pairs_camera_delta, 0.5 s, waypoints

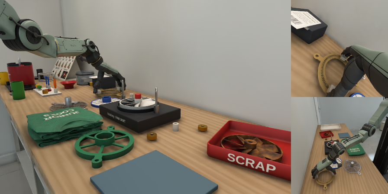R -202 -40 1161, 2 97 24, 76 -17 62, 115, tips 21 -27 140, 27 139 141, 5 138 143, -16 131 143. Base. Camera 269, -2 -97 -24

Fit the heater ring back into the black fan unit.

position x=+1 y=-107 z=-33 rotation rx=+0.1 ry=+0.0 rz=-0.1 thumb thumb_x=-2 thumb_y=+14 thumb_z=+5 index index_x=-1 index_y=-14 index_z=+6 middle middle_x=+0 middle_y=-9 middle_z=+2 ring ring_x=+0 ring_y=+0 ring_z=+0 | base forward=+0 left=+0 turn_left=+0.0
